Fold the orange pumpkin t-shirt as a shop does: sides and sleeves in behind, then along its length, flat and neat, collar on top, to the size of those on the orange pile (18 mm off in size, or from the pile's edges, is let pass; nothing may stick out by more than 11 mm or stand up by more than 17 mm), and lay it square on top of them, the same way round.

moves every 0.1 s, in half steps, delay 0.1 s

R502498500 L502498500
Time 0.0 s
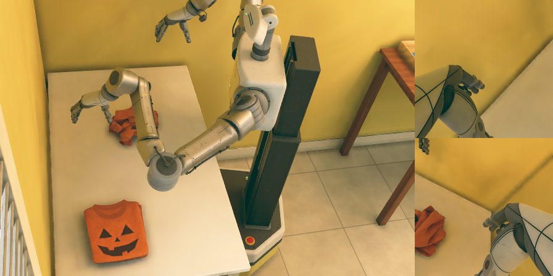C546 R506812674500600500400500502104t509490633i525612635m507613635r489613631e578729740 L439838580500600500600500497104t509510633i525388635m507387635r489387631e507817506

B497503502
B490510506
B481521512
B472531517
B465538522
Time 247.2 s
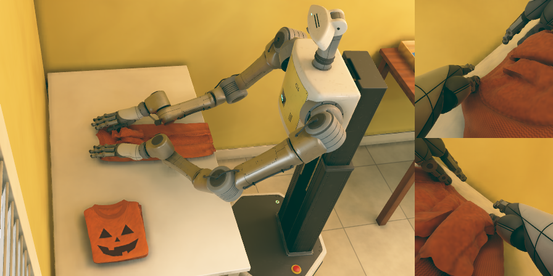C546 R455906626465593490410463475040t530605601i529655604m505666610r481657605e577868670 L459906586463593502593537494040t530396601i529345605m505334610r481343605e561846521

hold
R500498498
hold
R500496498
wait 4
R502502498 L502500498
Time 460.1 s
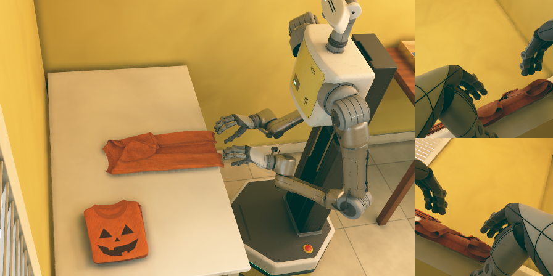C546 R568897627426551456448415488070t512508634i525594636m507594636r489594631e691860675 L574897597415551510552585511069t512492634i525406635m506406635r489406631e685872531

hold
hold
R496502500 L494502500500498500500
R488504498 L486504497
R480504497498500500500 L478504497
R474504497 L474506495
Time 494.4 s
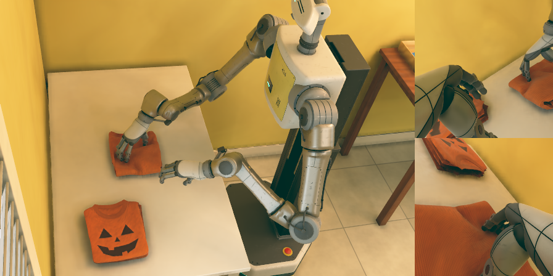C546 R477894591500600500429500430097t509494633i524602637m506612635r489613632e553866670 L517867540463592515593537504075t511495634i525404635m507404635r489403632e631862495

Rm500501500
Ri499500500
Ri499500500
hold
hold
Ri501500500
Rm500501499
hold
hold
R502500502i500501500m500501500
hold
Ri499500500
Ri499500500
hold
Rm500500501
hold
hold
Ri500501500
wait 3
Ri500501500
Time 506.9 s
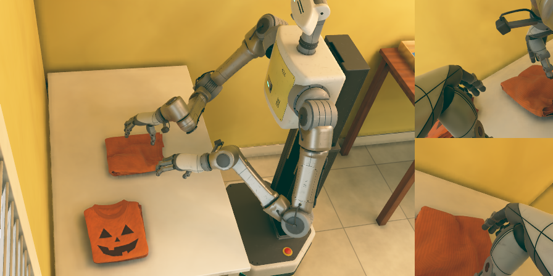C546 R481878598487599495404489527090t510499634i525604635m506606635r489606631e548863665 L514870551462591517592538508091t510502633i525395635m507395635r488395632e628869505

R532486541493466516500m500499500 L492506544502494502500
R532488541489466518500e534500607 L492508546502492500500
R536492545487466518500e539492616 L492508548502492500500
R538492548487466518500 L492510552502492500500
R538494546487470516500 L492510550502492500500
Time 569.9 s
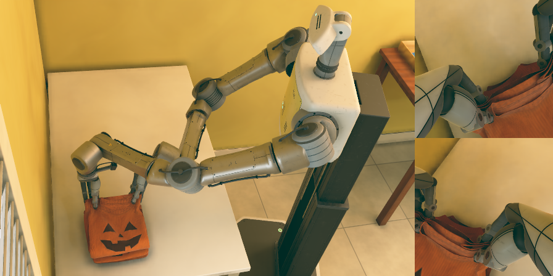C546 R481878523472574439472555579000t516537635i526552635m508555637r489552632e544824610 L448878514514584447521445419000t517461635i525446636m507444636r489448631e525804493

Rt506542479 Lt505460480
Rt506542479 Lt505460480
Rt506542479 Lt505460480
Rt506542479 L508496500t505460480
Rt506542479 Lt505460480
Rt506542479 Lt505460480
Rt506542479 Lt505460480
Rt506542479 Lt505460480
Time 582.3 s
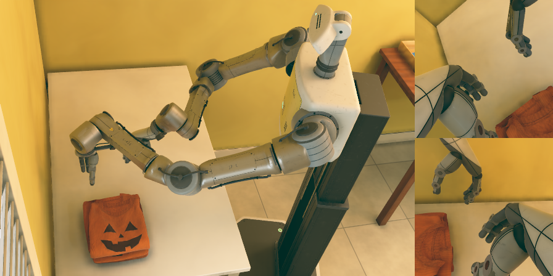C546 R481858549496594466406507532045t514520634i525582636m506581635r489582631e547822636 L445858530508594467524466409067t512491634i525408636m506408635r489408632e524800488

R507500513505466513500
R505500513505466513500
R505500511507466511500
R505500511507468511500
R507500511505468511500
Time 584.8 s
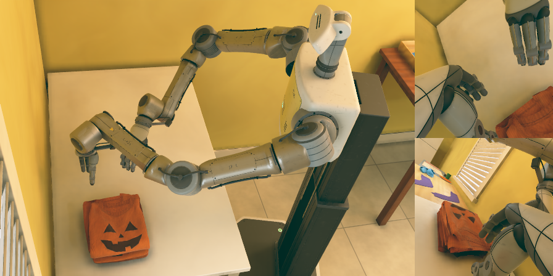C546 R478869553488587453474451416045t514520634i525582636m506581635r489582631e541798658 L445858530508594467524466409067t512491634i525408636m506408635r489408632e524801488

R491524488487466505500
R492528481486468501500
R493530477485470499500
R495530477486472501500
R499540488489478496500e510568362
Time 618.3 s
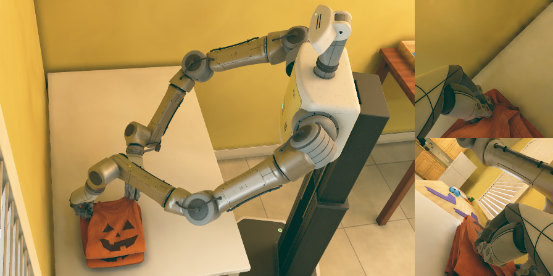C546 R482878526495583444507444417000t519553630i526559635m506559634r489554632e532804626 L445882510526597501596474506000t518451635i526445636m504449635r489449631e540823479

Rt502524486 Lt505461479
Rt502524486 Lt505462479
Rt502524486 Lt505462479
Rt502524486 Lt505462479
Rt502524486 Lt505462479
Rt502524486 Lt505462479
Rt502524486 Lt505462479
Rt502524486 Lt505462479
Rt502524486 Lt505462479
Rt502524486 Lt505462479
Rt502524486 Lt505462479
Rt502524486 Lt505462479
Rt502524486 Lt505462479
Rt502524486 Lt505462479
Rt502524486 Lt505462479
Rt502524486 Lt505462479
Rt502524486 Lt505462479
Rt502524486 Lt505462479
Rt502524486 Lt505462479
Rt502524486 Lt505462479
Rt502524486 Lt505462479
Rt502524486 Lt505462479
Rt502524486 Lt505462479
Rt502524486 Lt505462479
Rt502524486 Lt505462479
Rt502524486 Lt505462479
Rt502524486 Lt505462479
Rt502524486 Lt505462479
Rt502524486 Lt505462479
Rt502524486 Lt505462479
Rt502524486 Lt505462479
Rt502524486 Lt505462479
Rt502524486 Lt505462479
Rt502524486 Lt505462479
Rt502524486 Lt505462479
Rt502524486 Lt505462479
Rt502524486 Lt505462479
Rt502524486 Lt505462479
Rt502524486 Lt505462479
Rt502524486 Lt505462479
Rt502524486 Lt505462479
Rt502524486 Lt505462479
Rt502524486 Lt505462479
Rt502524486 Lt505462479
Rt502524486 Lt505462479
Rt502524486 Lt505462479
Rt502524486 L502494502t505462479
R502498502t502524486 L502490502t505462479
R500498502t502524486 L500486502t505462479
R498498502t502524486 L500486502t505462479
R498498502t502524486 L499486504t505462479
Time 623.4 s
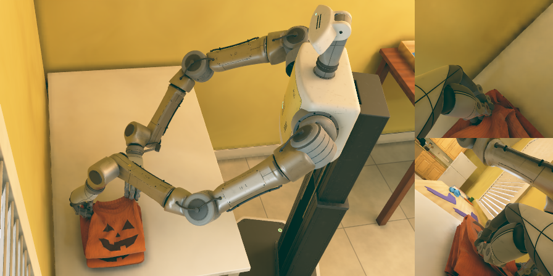C546 R481878526494583444507444417000t519553630i526559635m506559634r489554632e532804626 L444881510526597501596474506000t518450635i526444636m504450635r489449631e539823479

R499498504t502524486 L499488504t505462479
R499498504t502524486 L497490507t505462479
R499498504t502524486 L497492507t505463480
R499498504t502524486 L497492507t505463480
Rt502524486 Lt505463480
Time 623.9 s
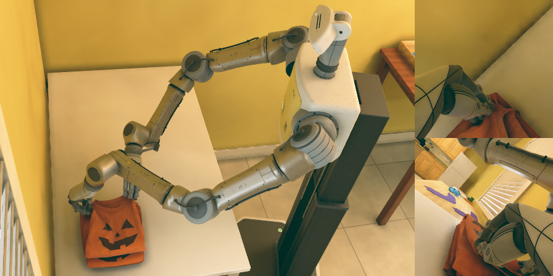C546 R480878526495583444507444417000t519553630i526559635m506559634r489554632e532804625 L443879511526597501596474506000t519449634i526443636m504450635r489449631e538822480

Rt502524486 Lt505463480
Rt502524486 Lt505463480
Rt502524486 Lt505463480
Rt502524486 Lt505463480
Rt502524486 Lt505463480
Rt502524486 Lt505463480
Rt502524486 Lt505463480
Rt502524486 Lt505463480
Rt502524486 Lt505463480
Rt502524486 Lt505463480
Rt502524486 Lt505463480
Rt502524486 Lt505463480
Rt502524486 Lt505463480
Rt502524486 Lt505463480
Rt502524486 Lt505463480
Rt502524486 Lt505463480
Rt502524486 Lt505463480
Rt502524486 Lt505463480
Rt502524486 Lt505463480
Rt502524486 Lt505463480
Rt502524486 Lt505463480
Rt502524486 Lt505463480
Rt502524486 Lt505463480
Rt502524486 Lt505463480
Rt502524486 Lt505463480
Rt502524486 Lt505463480
Rt502524486 Lt505463480
Rt502524486 Lt505463480
Rt502524486 Lt505463480
Rt502524486 Lt505463480
Rt502524486 Lt505463480
Rt502524486 Lt505463480
Rt502524486 Lt505463480
Rt502524486 Lt505463480
Rt502524486 Lt505463480
Rt502524486 Lt505463480
Rt502524486 Lt505463480
Rt502524486 Lt505463480
Rt502524486 Lt505463480
Rt502524486 Lt505463480
Rt502524486 Lt505463480
Rt502524486 Lt505463480
Rt502524486 Lt505463480
Rt502524486 Lt505463480
Rt502524486 Lt505463480
Rt502524486 Lt505463480
Rt502524486 Lt505463480
Rt502524486 Lt505463480
Rt502524486 Lt505463480
Rt502524486 Lt505463480
Rt502524486 Lt505463480
Rt502524486 Lt505463480
Rt502524486 Lt505463480
Rt502524486 Lt505463480
Rt502524486 Lt505463480
Rt502524486 Lt505463480
Rt502524486 Lt505463480
Rt502524486 Lt505463480
Rt502524486 Lt505463480
Rt502524486 Lt505463480
Rt502524486 Lt505463480
Rt502524486 Lt505463480
Rt502524486 Lt505463480
Rt502524486 Lt505463480
Rt502524486 Lt505463480
Rt502524486 Lt505463480
Rt502524486 Lt505463480
Rt502524486 Lt505463480
Rt502524486 Lt505463480
Rt502524486 Lt505463480
Rt502524486 Lt505463480
Rt502524486 Lt505463480
Rt502524486 Lt505463480
Rt502524486 Lt505463480
Rt502524486 Lt505463480
Rt502524486 Lt505463480
Rt502524486 Lt505463480
Rt502524486 Lt505463480
Rt502524486 Lt505463480
Rt502524486 Lt505463480
Rt502524486 Lt505463480
Rt502524486 Lt505463480
Rt502524486 Lt505463480
Rt502524486 Lt505463480
Rt502524486 Lt505463480
Rt502524486 Lt505463480
Rt502524486 Lt505463480
Rt502524486 Lt505463480
Rt502524486 Lt505463480
Rt502524486 Lt505463480
Rt502524486 Lt505463480
Rt502524486 Lt505463480
Rt502524486 Lt505463480
Rt502524486 Lt505463480
Rt502524486 Lt505463480
Rt502524486 Lt505463480
Rt502524486 Lt505463480
Rt502524486 Lt505463480
Rt502524486 Lt505463480
Rt502524486 Lt505463480
Rt502524486 Lt505463480
Rt502524486 Lt505463480
Rt502524486 Lt505463480
Rt502524486 Lt505463480
Rt502524486 Lt505463480
Rt502524486 Lt505463480
Rt502524486 Lt505463480
Rt502524486 Lt505463480
Rt502524486 Lt505463480
Rt502524486 Lt505463480
Rt502524486 Lt505463480
Rt502524486 Lt505463480
Rt502524486 Lt505463480
Rt502524486 Lt505463480
Rt502524486 Lt505463480
Rt502524486 Lt505463480
Rt502524486 Lt505463480
Rt502524486 Lt505463480
Rt502524486 Lt505463480
Rt502524486 Lt505463480
Rt502524486 Lt505463480
Rt502524486 Lt505463480
Rt502524486 Lt505463480
Rt502524486 L502498502t505463480
R503500505498500502500t502524486 L501498504t505463480
R502502510t502524486 L500498508t505463480
R503506512t502524486 L500500510t505463480
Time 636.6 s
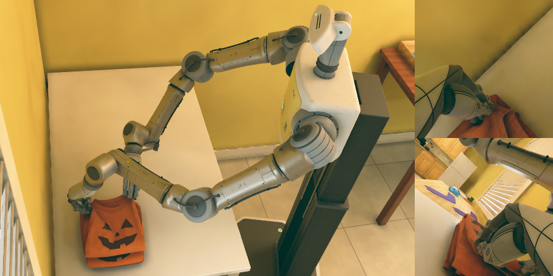C546 R480879527494582443507444418000t519553630i526559635m506559634r489554632e532804625 L443878512526597501596474506000t519449634i526443636m504450635r489449631e538821480

R502510510t502524486 L500504510502500502500t505463480
R504512507t502524486 L501506506t505463480
R503514503t502524486 L503508503500500500500t505463480
R504514501t502524486 L502508502t505463480
R504512501t502524486 L502508502t505463480
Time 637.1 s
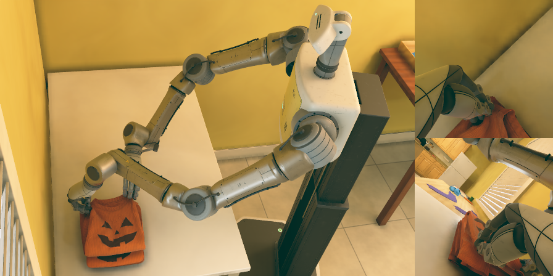C546 R480882529494582443507444418000t519553630i526559635m506559634r489554632e533807624 L442880513526597502596474506000t519449634i526443636m504450635r489449631e537821482

R505510503t502524486 L502506502t505463480
R504506501t502524486 Lt505463480
R502502502t502524486 L502500502t505463480
Rt502524486 Lt505463480
Rt502524486 Lt505463480
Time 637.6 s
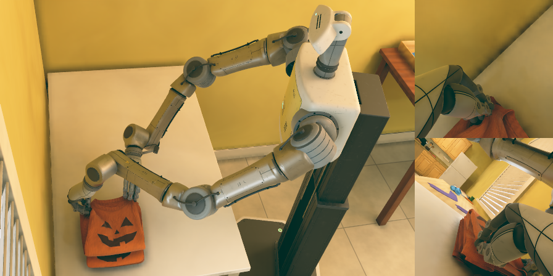C546 R480885529494582443507444418000t519553630i526559635m506559634r489554632e534809623 L442882514526597502596474506000t519449634i526443636m504450635r489449631e537821483

Rt502524486 Lt505463480
Rt502524486 Lt505463480
Rt502524486 Lt505463480
Rt502524486 Lt505463480
Rt502524486 Lt505463480
Rt502524486 Lt505463480
Rt502524486 Lt505463480
Rt502524486 Lt505463480
Rt502524486 Lt505463480
Rt502524486 Lt505463480
Rt502524486 Lt505463480
Rt502524486 Lt505463480
Rt502524486 Lt505463480
Rt502524486 Lt505463480
Rt502524486 Lt505463480
Rt502524486 Lt505463480
Rt502524486 Lt505463480
Rt502524486 Lt505463480
Rt502524486 Lt505463480
Rt502524486 Lt505463480
Rt502524486 Lt505463480
Rt502524486 Lt505463480
Rt502524486 Lt505463480
Rt502524486 Lt505463480
Rt502524486 Lt505463480
Rt502524486 Lt505463480
Rt502524486 Lt505463480
Rt502524486 Lt505463480
Rt502524486 Lt505463480
Rt502524486 Lt505463480
Rt502524486 Lt505463480
Rt502524486 Lt505463480
Rt502524486 Lt505463480
Rt502524486 Lt505463480
Rt502524486 Lt505463480
Rt502524486 Lt505463480
Rt502524486 Lt505463480
Rt502524486 Lt505463480
Rt502524486 Lt505463480
Rt502524486 Lt505463480
Rt502524486 Lt505463480
Rt502524486 Lt505463480
Rt502524486 Lt505463480
Rt502524486 Lt505463480
Rt502524486 Lt505463480
Rt502524486 Lt505463480
Rt502524486 Lt505463480
Rt502524486 Lt505463480
Rt502524486 Lt505463480
Rt502524486 Lt505463480
Rt502524486 Lt505463480
Rt502524486 Lt505463480
Rt502524486 Lt505463480
Rt502524486 Lt505463480
Rt502524486 Lt505463480
Rt502524486 Lt505463480
Rt502524486 Lt505463480
Rt502524486 Lt505463480
Rt502524486 Lt505463480
Rt502524486 Lt505463480
Rt502524486 Lt505463480
Rt502524486 Lt505463480
Rt502524486 Lt505463480
Rt502524486 Lt505463480
Rt502524486 Lt505463480
Rt502524486 Lt505463480
Rt502524486 Lt505463480
Rt502524486 Lt505463480
Rt502524486 Lt505463480
Rt502524486 Lt505463480
Rt502524486 Lt505463480
Rt502524486 Lt505463480
Rt502524486 Lt505463480
Rt502524486 Lt505463480
Rt502524486 Lt505463480
Rt502524486 Lt505463480
Rt502524486 Lt505463480
Rt502524486 Lt505463480
Rt502524486 Lt505463480
Rt502524486 Lt505463480
Rt502524486 Lt505463480
Rt502524486 Lt505463480
Rt502524486 Lt505463480
Rt502524486 Lt505463480
Rt502524486 Lt505463480
Rt502524486 Lt505463480
Rt502524486 Lt505463480
Rt502524486 Lt505463480
Rt502524486 Lt505463480
Rt502524486 Lt505463480
Rt502524486 Lt505463480
Rt502524486 Lt505463480
Rt502524486 Lt505463480
Rt502524486 Lt505463480
Rt502524486 Lt505463480
Rt502524486 Lt505463480
Rt502524486 Lt505463480
Rt502524486 Lt505463480
Rt502524486 Lt505463480
Rt502524486 Lt505463480
Rt502524486 Lt505463480
Rt502524486 Lt505463480
Rt502524486 Lt505463480
Rt502524486 Lt505463480
Rt502524486 Lt505463480
Rt502524486 Lt505463480
Rt502524486 Lt505463480
Rt502524486 Lt505463480
Rt502524486 Lt505463480
Rt502524486 Lt505463480
Rt502524486 Lt505463480
R503500503t502524486 L503498503t505463480
R503500505502502500500t502524486 Lt505463480
R503502505t502524486 L503496505t505463480
R503500505t502524486 Lt505463480
Rt502524486 Lt504464480
Rt502524486 Lt504465480m500503498
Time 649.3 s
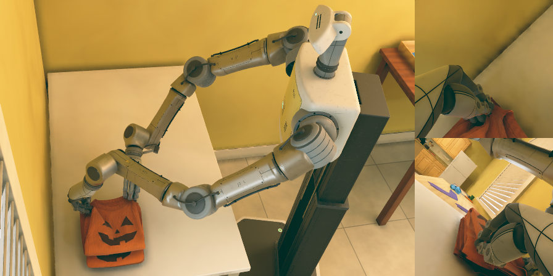C546 R480885530494583444506444417000t519553630i526559635m506559634r489554632e534809623 L442882514526597502596474506000t519447634i527442637m505456631r489449631e537821483

Rt502524486 Lt504465480
Rt502524486 Lt504465480
Rt502524487 Lt504465481
Rt501518490i496483492m500492496r500502500 Lt503473486i494519492m500497502r500497501
R502496502t499500499i498496497m500501499r499509500 L502496502t499495496i497505497m501487504r500491501
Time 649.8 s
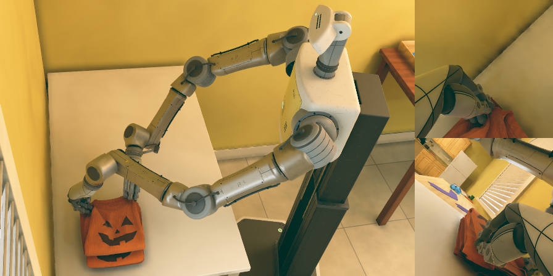C546 R480885530493583444506444417000t519553630i526559635m506559634r489554632e534809624 L442882514526597502596474506000t519447634i527442637m505459630r489449631e537821483

R502494502t497483504i499507500m501509501r500514501 L502494502t497515500i499496498m502480505r500483501
Rt496478504i500510500m501511501r500510500 Lt497519500i501491499m501473505r500488500
R504494501t496477504i500508500m501510501r500508500 Lt496522500i500489500m500477503r500491499
Rt498490501m500504500 L502494500498502498500t498512500i500493500m500489501r500495500
R504494499500498498500t500498500 Lt499504500m500498500
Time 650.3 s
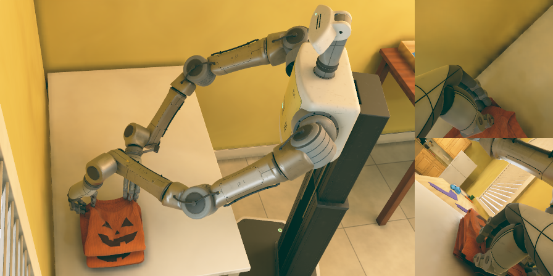C546 R480885530493583444506444417022t515531634i526569635m507570635r489568632e534808624 L442881515526597502596474506021t516467634i525431636m506430635r489433631e537821483

Rm500499500 L502494502500500500500
R502496500 Lm500500501
Lt500496499i500503499m499500500r500504500
Lt501492499i500505499m500501500r500505500
Lt500500501i500499500r500499500
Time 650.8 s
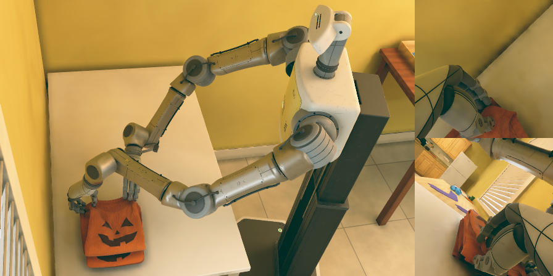C546 R480884530495583444507444417022t515531634i525569635m507570635r489570632e534808623 L442881515526597501596474506020t516467633i525432635m506429635r489432632e537821483

Lt499500500i500500501m500502500r500501500
R504494501t499497500i499504500m500504500r500504500 L502494502t499500500i499500500
R505482503498500502500t499495500i499506500m500505500r500506500 L502482500t499501500i500499500m500499500r500499500e491488496
R504468507498502502500 L504468499500498500500t499506500i500495500m500496500r500494500
R506458509 L505456495502490498500t499508500i501493500m500494500r500492500
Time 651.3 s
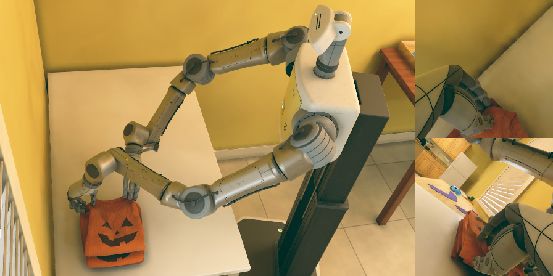C546 R480882530494582443507444418029t515528634i525574635m507573635r489574632e533807625 L442879514526597501596474506018t516466634i524432635m506431635r489432632e537820483

R507454513500504500500m500501500 L508450490503482493500t499507500
R508454517500506500500 L512450479502474491500i500497500
R511458520500506500500 L516454470502472489500
R513464520500506500500 L520462463502472489500
R513472520 L520468461502476489500
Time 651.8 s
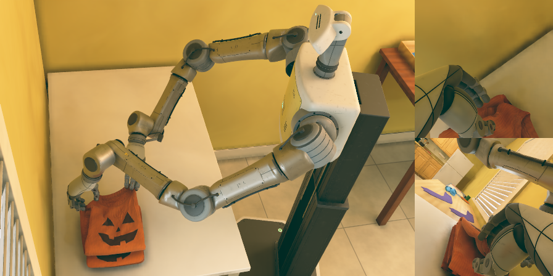C546 R481871534491582444503444417033t515526634i524575635m507575635r489576632e533800637 L444867509531595509592468524032t515474634i525425635m506425635r489425632e536818479

R512482516498504500500 L519478467502480491500
R509488510 L513484476501486494500
R506494507 L508492488
hold
hold
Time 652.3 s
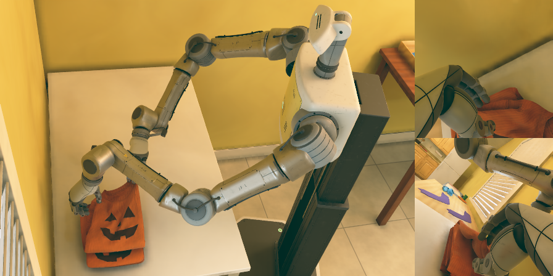C546 R483868537489582444501444417033t515526634i524575635m507575635r489576632e534799644 L448863503534593514586463536033t515474634i525425635m506425635r489425632e536818476

hold
Rm499500500
hold
hold
Rm501500500
hold
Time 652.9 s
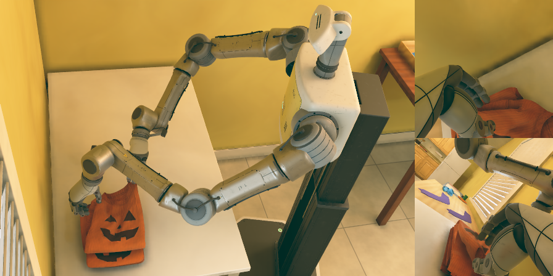C546 R483868537490582444501444417033t515526634i524575635m506575635r489576632e534799644 L448863503535593514586463536033t515474634i525425635m506425635r489425632e536818476

hold
hold
hold
hold
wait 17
L508494492500492500500t499503500i500496500m500496500r500496500
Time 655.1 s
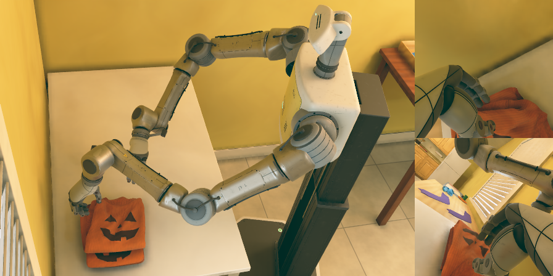C546 R483868537490582444501444417033t515526634i524575635m507575635r489576632e534799644 L448863503535593514586463536033t515474634i525425635m506425635r489425632e536818476

L514492482502482500500t499507500i500493500m500493500r500492500
L520490471503472497500t498510500i500490500m500490500r500490500
L524490462503466495500i500492500m500492500r500492499
L526492459503462495500
L526494461503462495500r500498500
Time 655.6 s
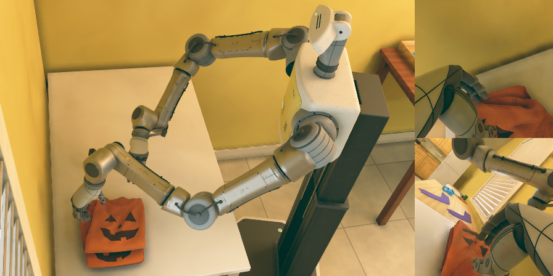C546 R483868537490582444501444417033t515526634i524575635m507575635r489576632e534799644 L451861498533592522577460550051t513483634i525416635m506415635r489415632e539820473

L526496463503462495500
L527494465501460496500
L529498467501460496500
L527496467503462497500e510508491
L528500469503462497500
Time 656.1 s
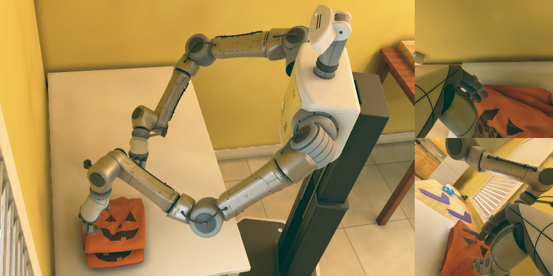C546 R483868537490582444501444417033t515526634i524575635m507575635r489576632e534799644 L457860489525590535553457573054t513484634i525414635m506414635r489413632e543825471

L528500469503462497500
L528504471503462497500
L528506471504462499500
L529510473506462499500
L529512475506462499500
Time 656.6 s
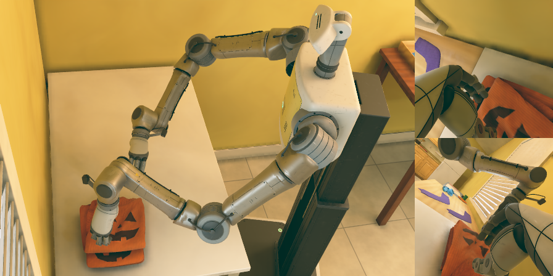C546 R483868537490582444501444417033t515526634i524575635m507575635r489576632e534799644 L463861481512588546524453585055t513484634i525414635m506414635r489413632e549830470

L531516474503462497500
L530518477504462499500
L528518479504464499500
L525516482504470499500e516512500
L520514487502476500500e512508491
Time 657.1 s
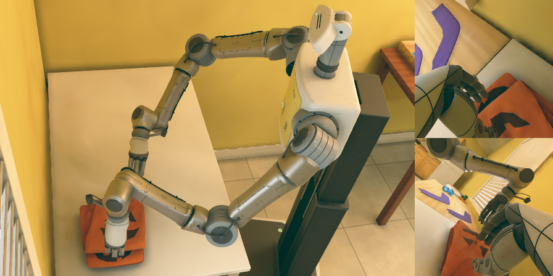C546 R483868537490582444501444417033t515526634i524575635m507575635r489576632e534799644 L470866474495586551493448585055t513484634i525414635m506414635r489413632e556836472

L515510493502482500500e508502488
L509504496e502500491
hold
hold
hold
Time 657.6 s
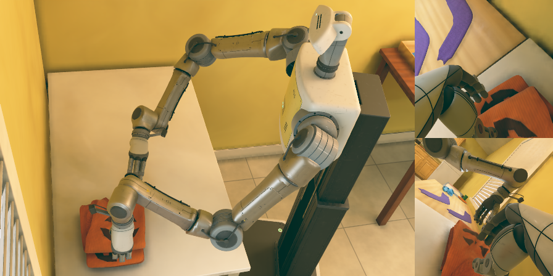C546 R483868537490582444501444417033t515526634i524575635m507575635r489576632e534799644 L472868472489585552482447583055t513484634i525414635m506414635r489413632e559838470

hold
L502504502t501496500i500503500m500503500r500504500
L500512502t501495500i500505500m500505500r500505500
L499520504t501495500m500505500r500505500
L497526507502498500500t501496500i500504500m500504500r500504500
L498528509t500492499i500504499
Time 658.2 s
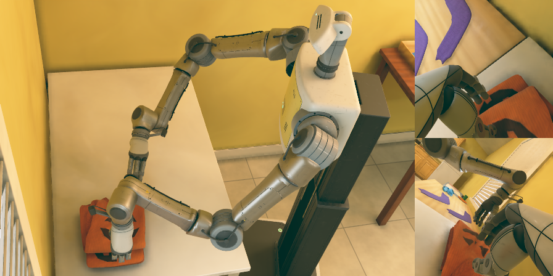C546 R483868537490582444501444417033t515526634i524575635m507575635r489576632e534799644 L472871472489585552482447583046t514480634i525418635m506418635r489418632e559838470

L498526509t500501500i500501500
L500524510500500502500t500499500i500501500m500501500
L501520512t500490498i500507499m500504499
L501514512t500500501i500500501m500501500
L502510508i500498501
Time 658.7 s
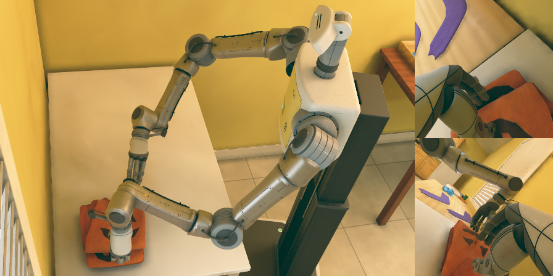C546 R483868537490582444501444417033t515526634i524575635m507575635r489576632e534799644 L471878475488584553481446582037t514475633i525422635m506421635r489420632e560839472

L501504506i500496501m500498501
L502500502
hold
hold
hold
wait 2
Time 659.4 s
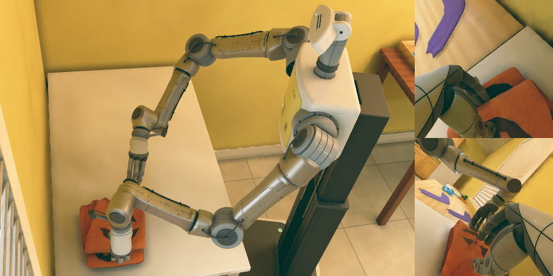C546 R483868537490582444501444417033t515526634i524575635m507575635r489576632e534799644 L471880476488584553481446582040t514477635i525421636m506421636r489420632e560840473

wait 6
L502502502
L502504500
L502506500
L502506500
hold
hold
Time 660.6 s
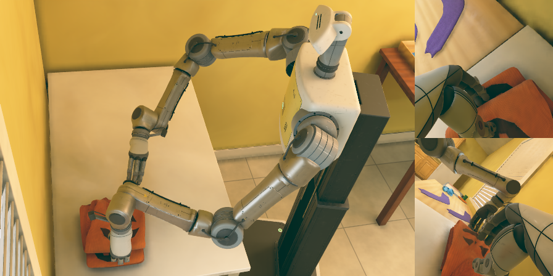C546 R483868537490582444501444417033t515526634i524575635m507575635r489576632e534799644 L471881475488584553482446582040t514477635i525421636m506421636r489420632e560840473

hold
L504498499t501495500i500504500m500503500r500503500
L503500497502500500500t501493500i500506500m500506500r500506500
L503500497i500506500
L503500497t501494500i500506500m500506500r500506500
L503500497t501495500i500506500m500506500r500506500
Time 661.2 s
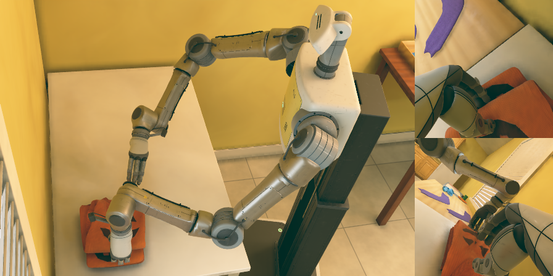C546 R483868537490582444501444417033t515526634i524575635m507575635r489576632e534799644 L471882475488584554481445582029t515471635i525426636m506426636r489425632e560840473

L503502497t501495500i500506500m500506500r500506500
L503502497t501495500i500506500m500506500r500506500
L503500497t501495500i500506500m500506500r500506500
L503500495t501495500i500506500m500506500r500506500
Lt501495500i500506500m500506500r500506500
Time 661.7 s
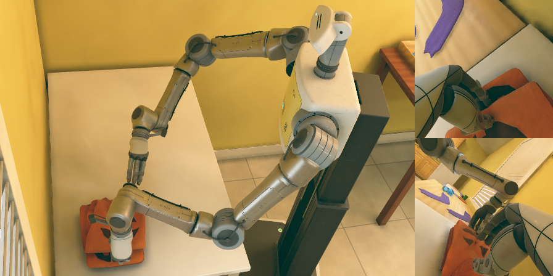C546 R483868537490582444501444417033t515526634i524575635m507575635r489576632e534799644 L471883474488584554481445582013t516464635i525435636m506435636r489434632e561840472

L503500497t501495500i500507500m500506500r500506500
L502500498t501495500i500507500m500506500r500506500
L503500497t501494500i500507499m500506499r500506499
L503500497t501493499i500507498m500507499r500506499
L503500497t501494499i499505499m500503499r500505500
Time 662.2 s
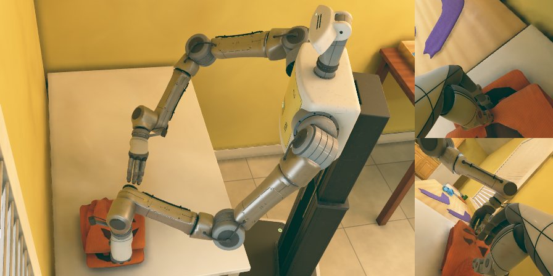C546 R483868537490582444501444417033t515526634i524575635m507575635r489576632e534799644 L472884473488584554481445581001t517460636i525443637m506443636r489444632e561840472

L502500498t502480493i497512496m500507497
Lt504466485i494520491m499510494
Lt506456477i493524488m499514492
Lt506457477
Lt506458478
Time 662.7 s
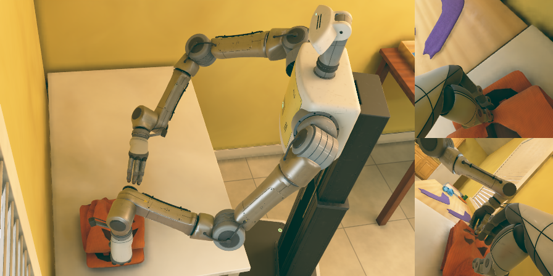C546 R483868537490582444501444417033t515526634i524575635m507575635r489576632e534799644 L472884472488584554481445581000t517459636i526445636m507445636r489448632e561840471

Lt506458478
Lt506458478
Lt506458478
Lt506458478
Lt506458478
Lt506458478
Lt506458478
L504492499502502502500t506458478
L503488497t506458478
L505482495505500503500t506458478
L505480495509500502500t506458478
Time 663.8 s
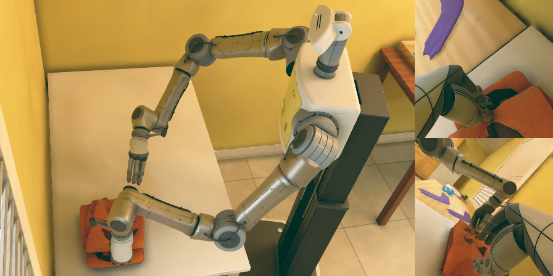C546 R483868537490582444501444417033t515526634i524575635m507575635r489576632e534799644 L472883472488583555482444581000t517458635i526445636m509445636r489448632e562840471

L506482492509500502500t506458478
L506484490509500502500t506458478
L506486488509500502500t506458478
L506486488509500502500t506458478e500494484
L507490486509500502500t506458478
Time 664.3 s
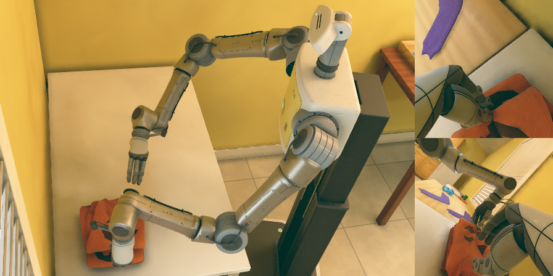C546 R483868537490582444501444417033t515526634i524575635m507575635r489576632e534799644 L473878470486578561484437576000t517458635i526445636m509445636r489448632e563840469

L507492486506500501500t506458478
L506494488504500501500t506458478
L503496493504500501500t506458478
L503498497t506458478
Lt506458478
